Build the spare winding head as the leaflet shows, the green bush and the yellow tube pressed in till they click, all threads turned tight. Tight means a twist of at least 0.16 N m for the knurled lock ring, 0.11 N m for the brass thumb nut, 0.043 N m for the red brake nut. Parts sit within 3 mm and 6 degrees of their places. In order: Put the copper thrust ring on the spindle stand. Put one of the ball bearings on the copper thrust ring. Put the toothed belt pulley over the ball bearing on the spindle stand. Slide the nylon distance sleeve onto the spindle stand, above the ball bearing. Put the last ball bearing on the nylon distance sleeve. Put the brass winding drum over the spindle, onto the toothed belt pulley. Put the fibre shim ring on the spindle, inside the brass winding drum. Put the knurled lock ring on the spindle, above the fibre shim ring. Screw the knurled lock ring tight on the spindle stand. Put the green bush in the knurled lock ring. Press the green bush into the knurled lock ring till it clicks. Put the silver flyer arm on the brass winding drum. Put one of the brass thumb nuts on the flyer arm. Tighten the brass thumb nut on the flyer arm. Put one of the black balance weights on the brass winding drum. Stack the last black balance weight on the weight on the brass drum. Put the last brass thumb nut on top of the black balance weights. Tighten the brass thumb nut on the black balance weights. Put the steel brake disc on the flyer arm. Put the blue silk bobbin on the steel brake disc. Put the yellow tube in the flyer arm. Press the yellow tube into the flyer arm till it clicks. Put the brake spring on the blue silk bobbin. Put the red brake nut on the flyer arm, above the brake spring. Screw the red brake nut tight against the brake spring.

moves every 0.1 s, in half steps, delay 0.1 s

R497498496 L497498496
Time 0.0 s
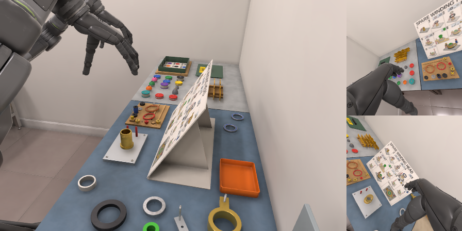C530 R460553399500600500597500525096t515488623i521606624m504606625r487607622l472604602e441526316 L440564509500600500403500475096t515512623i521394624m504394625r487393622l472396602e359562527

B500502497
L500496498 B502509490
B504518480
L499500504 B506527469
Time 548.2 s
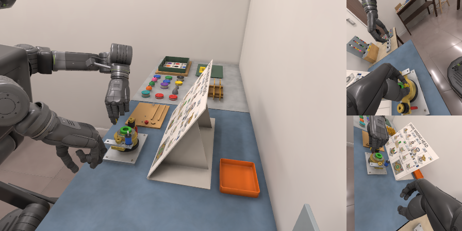C530 R450594355500600500583500556022t515528625i524565625m506565626r490540566l479539559e374567292 L452607426500600500501500600000t515463624i516441625m507455563r490457556l478458551e429587517

L486502448
L490504457
L491508465
L494512477
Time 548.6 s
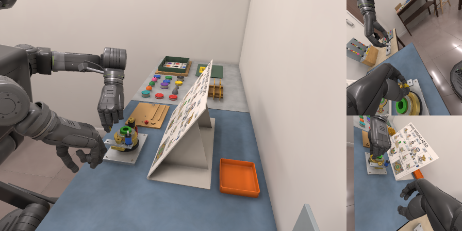C530 R450594355500600500583500556022t515528625i524565625m506565626r490540566l479539559e374567292 L450608414500600500501500600000t515463624i516441625m507455563r490457556l478458551e433586509

L495514487
L497512494
hold
hold
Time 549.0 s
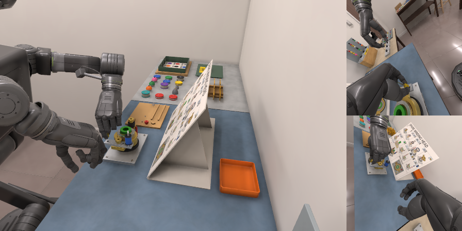C530 R450594355500600500583500556022t515528625i523565625m506565626r490540566l479539559e375567292 L449611410501600500501500600000t515463624i516441625m507455563r490457556l478458551e434587506

hold
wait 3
L498500502
L498502502
L498504502
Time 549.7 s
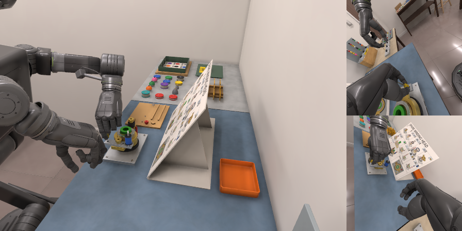C530 R450594355500600501583500556022t515528625i524565625m506565626r490540566l479539559e374567292 L449611410501600500501500600000t515463624i516441625m507455563r490457556l478458551e434587506

L498506502
L498508502
L498508502
L498508502
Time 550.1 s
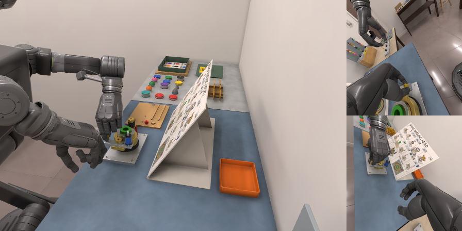C530 R450594355500600501583500556022t515528625i524565625m506565626r490540566l479539559e374567292 L449613411501600500501500600000t515463624i516441625m507455563r490457556l478458551e434588506

L498508502
L498506502
hold
hold
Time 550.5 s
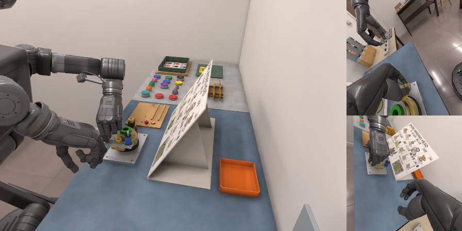C530 R450594355500600501583500556022t515528625i524565625m506565626r490540566l479539559e374567292 L449614411501600500501500600000t515463624i516441625m507455563r490457556l478458551e433589507

Lt500495499i501505499
Lt500501500i500501500
Li500499500
Lt500501500i500499500
Lt501502500i500498500
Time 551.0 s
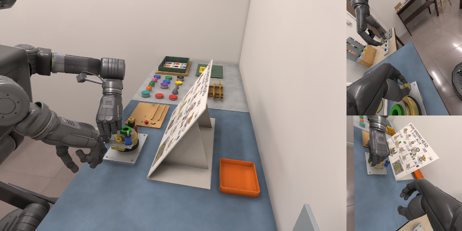C530 R450594355500600501583500556022t515528625i524565625m506565626r490540566l479539559e375567292 L449614411501600500501500600002t515464624i516439625m507455563r490457556l478458551e433589507

Lt500503500i499497500
hold
hold
Li500499500
Lt500502500m500500502r500501502l500501501
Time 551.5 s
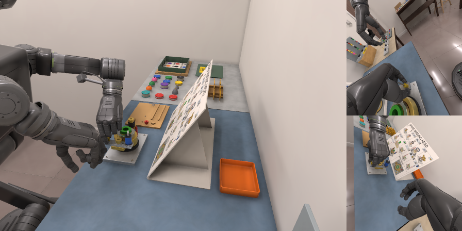C530 R450594355500600500583500556022t515528625i524565625m506565626r490540566l479539559e375567292 L449615411501600500501500600006t515467624i515436625m507455563r490457556l478458551e433589507

L498494502t500503500i500501500m500502504r500502504l501502503
L498488502m500503505r500503505l501502506
L498476502i500501500m500501506r500501506l500500504
L496466501l500500502
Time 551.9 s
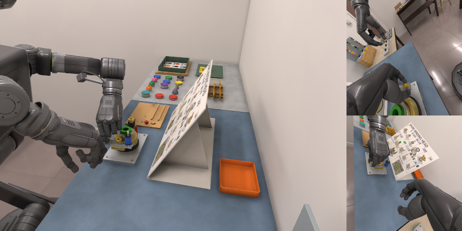C530 R450594355500600500583500556022t515528625i523565625m506565626r490540566l479539559e375567292 L449614411501600500501500600008t515470624i515436625m507457567r490459560l478460555e433589507

L498456500498500500500m500500503r500499503l500500502
L498446502494500501500m499500502r500500502
L501446504486498503500m499500502r500500502
L501456508473498507500m500500502l501500501
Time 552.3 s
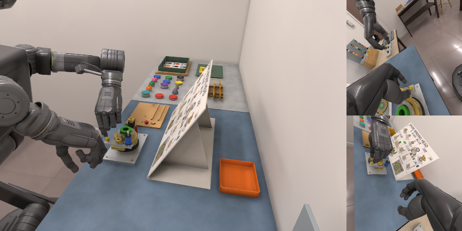C530 R450594355500600501583500556022t515528625i524565625m506565626r490540566l479539559e374567292 L449606410500600498501502600008t515470624i515436625m507457571r490459564l478460558e434585506

L501470508467500508500r500501501
L501482508469500508500m500499502l500501501e483534528
L501488504475500507500l500501501e486526521
L501494504482500503500
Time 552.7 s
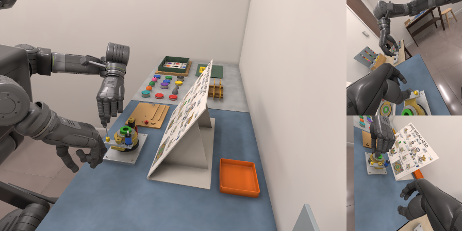C530 R450593355500600500583500556022t515528625i524565625m506565626r490540566l479539559e374567292 L449599411495598479499521598008t515470624i515436625m507457573r490460566l479460559e432590511

L498496502488500502500
hold
hold
hold
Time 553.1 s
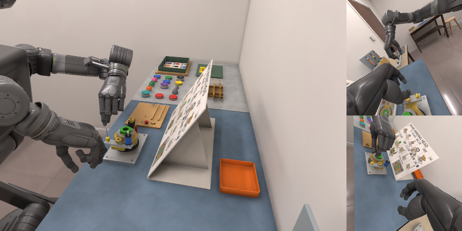C530 R450594355500600501583500556022t515528625i524565625m506565626r490540566l479539559e374567292 L450598411493595470499530595008t515470624i515436625m506457574r490460566l479461560e430593513

Lt504499500i500497501m500500501
Lt527486497i499480501m499498517r500500505l500500501
Lt546468485i503446491m497473544r498491535l500500514
Lt544452469i508433477m496421543r493448553l493478540
Lt519446458i507450475m497402512r492404529l483435536
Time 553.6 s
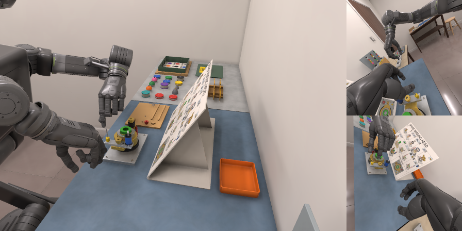C530 R450594355500600501583500556022t515528625i524565625m506565626r490540566l479539559e374567292 L450598411493595470499530595010t544457621i515411626m505452598r490461578l479462564e430593513

Lt495456464i508477483m501422480r495414498l479424511
Lt489476480i505492493l487446488
Lt492493495i502501502m502490491l498483491
Lt498507506i495523518m500519514r501506504l500496497
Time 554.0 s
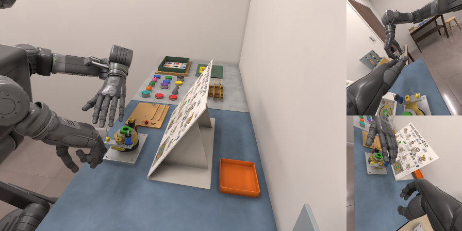C530 R450594355500600501583500556022t515528625i524565625m506565626r490540566l479539559e374567292 L450598411493595470499530595029t561399576i525361601m504350605r483364606l459387594e430593513

Lt494522513i491555527m499568521r502545516l502516509
Lt484535512i493577519m501598489r505586496l511557507
Lt471542501i498565505m503577458r506582458l517574478
Lt472535493i500537496m503536453r506545452l513552460
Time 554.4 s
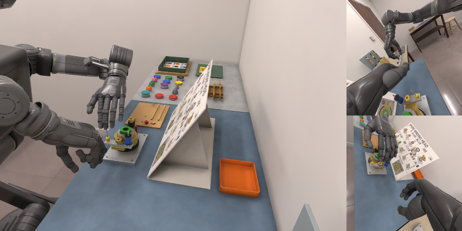C530 R450594355500600501583500556022t515528625i524565625m506565626r490540566l479539559e374567292 L450598411493595470499530595000t551419588i517414628m503421621r485415619l464409603e430593513

Lt481523493r502511471l508517465
Lt491511498i501506498m500501492l503502487
Lt497503498m500500498r500500494l501500495
L498500502t498502498l501500497
